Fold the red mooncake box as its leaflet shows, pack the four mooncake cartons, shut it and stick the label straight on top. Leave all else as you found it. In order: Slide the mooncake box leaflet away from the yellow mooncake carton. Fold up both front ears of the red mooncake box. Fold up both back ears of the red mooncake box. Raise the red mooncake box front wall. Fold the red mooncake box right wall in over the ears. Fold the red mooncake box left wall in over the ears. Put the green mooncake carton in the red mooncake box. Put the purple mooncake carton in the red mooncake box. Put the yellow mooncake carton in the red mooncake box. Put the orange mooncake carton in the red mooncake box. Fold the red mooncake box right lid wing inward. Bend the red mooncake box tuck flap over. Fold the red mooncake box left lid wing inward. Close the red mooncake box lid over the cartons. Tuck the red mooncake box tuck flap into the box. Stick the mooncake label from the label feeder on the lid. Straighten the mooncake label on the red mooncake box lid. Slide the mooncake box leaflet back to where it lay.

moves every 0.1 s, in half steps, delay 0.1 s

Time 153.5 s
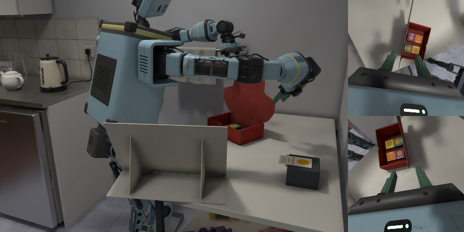C519 R617605612464576554583500555051e568558549 L578579667524591465417500444050e499545723

hold
R500500500
hold
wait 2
R500500498 Le502510500
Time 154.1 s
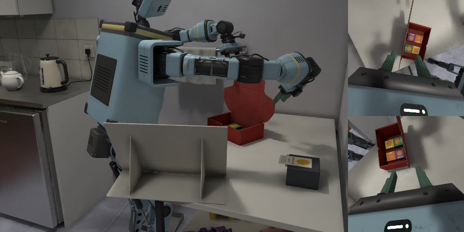C519 R617605612464576554583500555051e568558549 L578579667524591465417500444050e499545724

Le505528495
Le508542490
Le509544488
Le508546484
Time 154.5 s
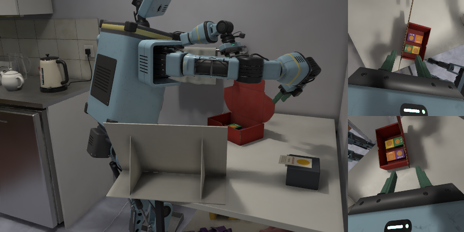C519 R617605612464576554583500555051e568558549 L578578667524591465417500444050e500550723

L500500498e508542480
Le507538478
R500502500 L500504498e509542475
Le508540471
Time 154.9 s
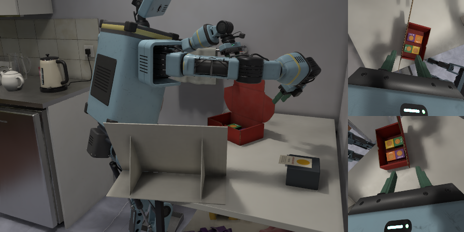C519 R617605612464576554583500555051e568558549 L578579667524591465417500444050e502560719

Le506530474
hold
hold
hold
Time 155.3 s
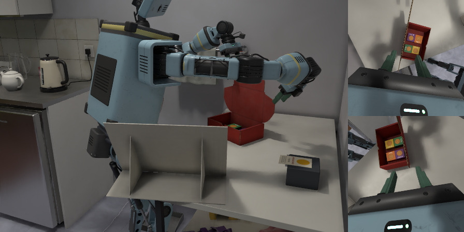C519 R617605612464576554583500555051e568558549 L578579667524591465418500443050e503566714

R493518514500500500495 L508518492500500500496
R486538528500500500492 L515538484500500500492
R484548535 L518548479499502502500
R486544534500500500496 L518544481499502502496
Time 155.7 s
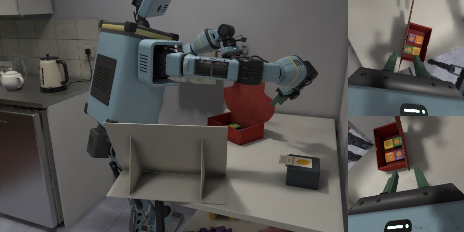C519 R615610616464577553583501555043e568560549 L580584665524591465417500444042e503567713

R483544533e505510513 L518544481
R483544533500500500496 L518544481500500500497
R483542533500500500500 L516544482
R485542530 L514544482
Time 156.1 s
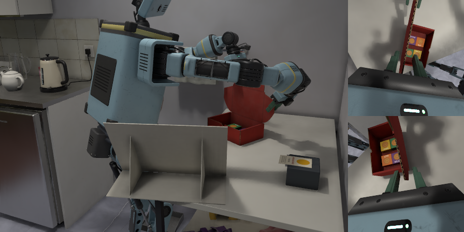C519 R612620623464576553583501555035e569562552 L584593661522591464417498444035e504570708

R492524518 L512526489
R497508505
R498500500500500500500 L500498500
R500500500498500500465 L498498500500500500465
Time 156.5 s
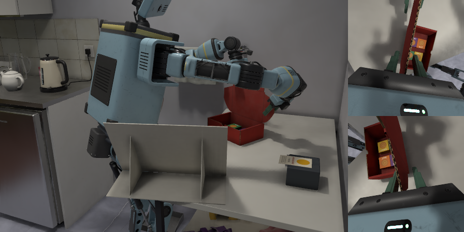C519 R610624627464576553583501555035e569565554 L586598659522591464417499444035e505571704

hold
R500500500500500500500
hold
R500500500 L500500500
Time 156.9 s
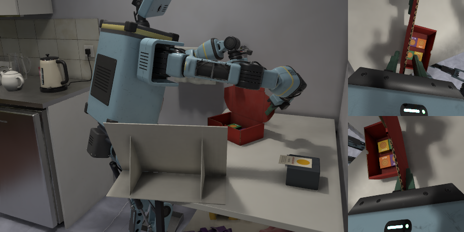C519 R610624627464577553583502555002e569565554 L586598659522591464417498444035e505571705

hold
hold
hold
hold
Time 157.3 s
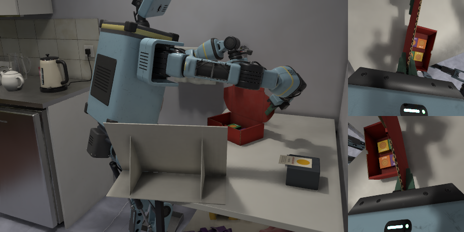C519 R610624627464577553583501556002e569565554 L586598660523591465417499444002e505571705

hold
L500502498509502488500
L497504497517502475500
L495504497520502471500
L497504497522502470500
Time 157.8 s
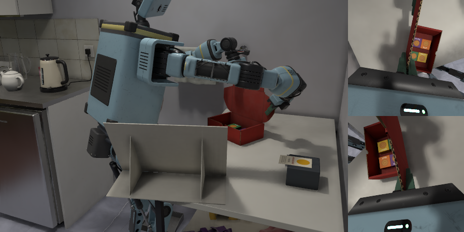C519 R610624627464577553583501556002e569565554 L586598659534590472418513444002e503574707

L498504499521502468500
L498504499521504468500
L498504499521504468500
L498506499521502468500
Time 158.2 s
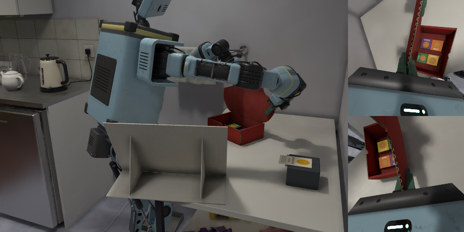C519 R610624627464577553583500555002e569565553 L585598659554583486425540448002e501579713

L498506499521502468500
L498506499522504470500
L500508498522504470500
L498508499522502470500
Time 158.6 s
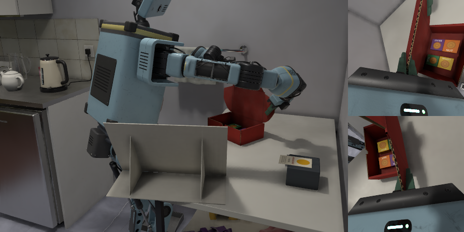C519 R610624627464577553583500555002e569565553 L585598658571570498436563456002e498582716

L498506499522502470500
L498506499522504470500
L500508498522504470500
L500508498522502470500
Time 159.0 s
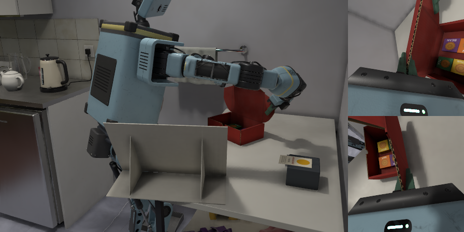C519 R610624627464577553583500555002e569565553 L584599658586551507454582467002e496586717

L500508500522502470500
L500508500522502470500e495510505
L500508500522502470500
L500508498522502470500
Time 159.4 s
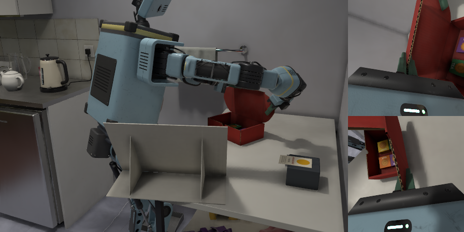C519 R610624627464577553583500555002e569565553 L584600658595528514475595481002e495589718

L500508498522502472500
L500506498522502472500
L500506500524502470500
L500506500524502470500
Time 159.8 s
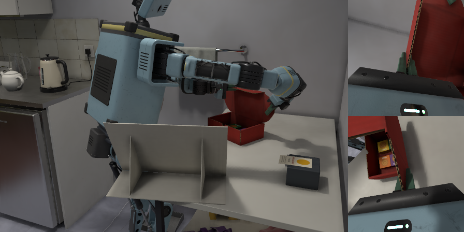C519 R610624627464577553583500555002e569565553 L584601658599504517497600496002e493592717

L500506500522502472500e501504494
L500506500522502472500
L500506498524502470500
L500506498522502472518
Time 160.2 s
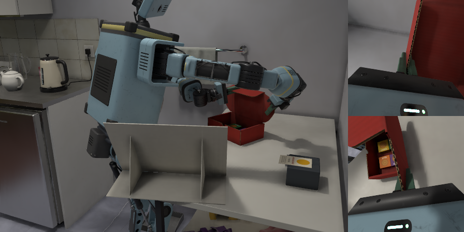C519 R610624627464577553583501555002e569565553 L584602658597479515520597512002e493594715

L498504499515502484500
hold
L500502502502500500500
L494504501502500500507
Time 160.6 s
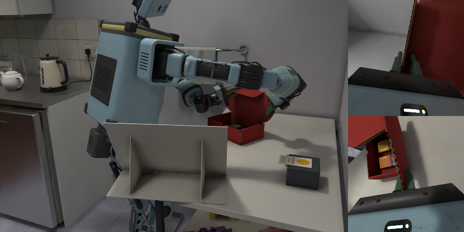C519 R610624627464577553583501555002e569565553 L584602658594468512530593520020e493595713

L458516496500500500500e488510511
L422528494499500502504e476522522
L419526505491502512500e472520537
L435518522482502521500e470512548
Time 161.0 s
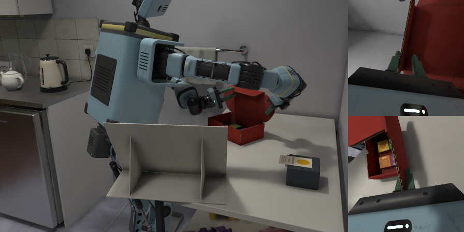C519 R610624627464577553583501555002e569565553 L573606657594470512528594519032e491598715

L458506532479502525500e471500552
L475502535478504528500e473492552
L482498535476504530500e477486551
L482496535476504528504e477484551
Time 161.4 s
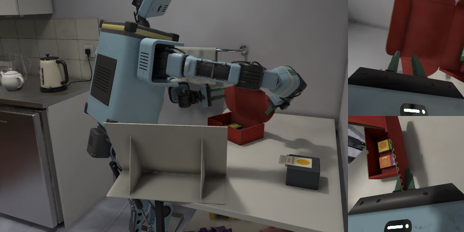C519 R610624627464577553583502555002e569565554 L565607663599490512509600503032e485598726

L482494535476504528500
L481494533476504528500
L481496531476504528500
L479496534476504530503
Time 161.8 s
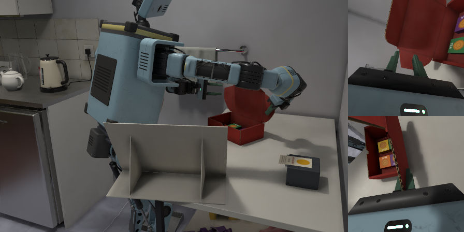C519 R610624627464577553583501555002e569565554 L560606670599514509488598485036e479595736

L479496534476506530500e474466547
L479496532478506528500
L479496532478504528500
L479496532476504530503
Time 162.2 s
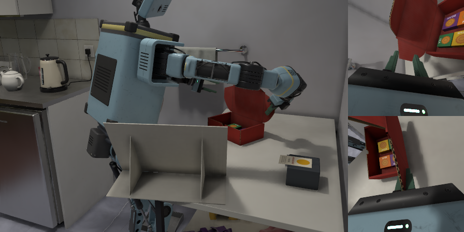C519 R610624627464577553583501555002e569565554 L555605677594535500466589469039e473589746

L485496530476504530500
L490500527476504530500
L501502522476504530500e484460526
L512504518476506528500e494462518
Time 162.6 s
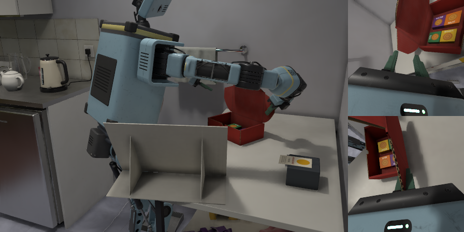C519 R610624627464577553583501555002e569565554 L552605683583554490447573456042e467582754

L518504514476506528500e499466513
L518508514476504530504
L518504514476504530500
L518506514476504530503
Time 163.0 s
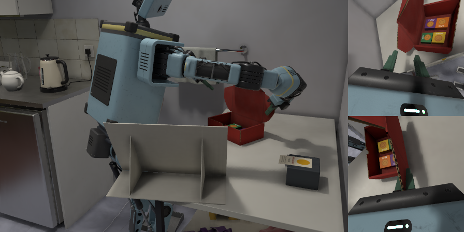C519 R610624627464577553583501555002e569565554 L556606687569568476432551447046e466574757

L517504512476506528500
L517504512476506528500
L518502514476504530500
L517502512476504530500
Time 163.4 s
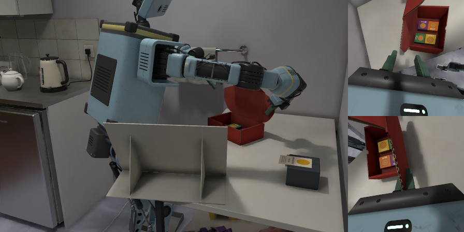C519 R610624627464577553583501555002e569565554 L560606690553575461422525443047e468571757

L519510504478504528500
L523522494479504525496
L524536482487504515500
L524548470496502507496
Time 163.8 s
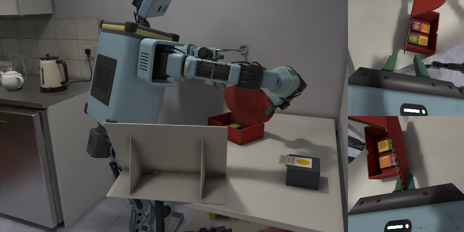C519 R610624627464577553583501555002e569565554 L565609690536577447417500444043e474573752

L522552464499500502500
L524550463500500500496e524518470
L523552466
L521548468
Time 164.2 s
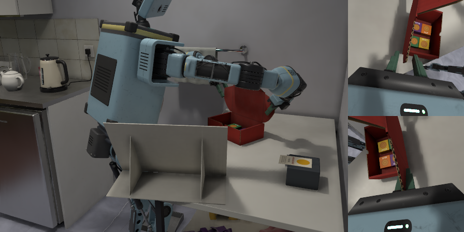C519 R610624627464577553583501555002e569565554 L570620682534577446417498445035e480578745

L511530479
hold
L500500500
L500500502500498500465
